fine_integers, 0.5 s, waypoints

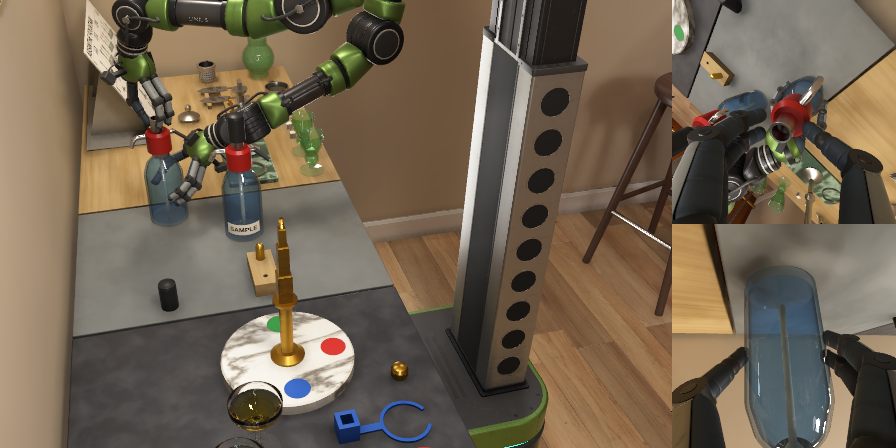R 668 -103 76, 74 32 -59, -39 92 0, 76, tips 0 -46 145, 12 48 147, -12 47 147. L 673 -101 244, -19 24 -95, 57 -76 -31, 39, tips 0 29 145, 12 -27 147, -12 -27 147. Base. Camera 653 1363 951, -20 -80 -57, -97 24 0
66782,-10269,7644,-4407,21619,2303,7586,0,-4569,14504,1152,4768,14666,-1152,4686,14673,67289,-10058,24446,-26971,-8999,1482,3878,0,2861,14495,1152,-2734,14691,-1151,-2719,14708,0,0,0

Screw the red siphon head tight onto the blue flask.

66704,-10277,7775,-4501,21486,2357,6154,0,-1636,13951,1152,2167,14366,-1151,2099,14373,67297,-10194,24453,-25772,-12438,1928,3926,0,2835,14485,1151,-2787,14598,-1151,-2729,14702,-62,54,2
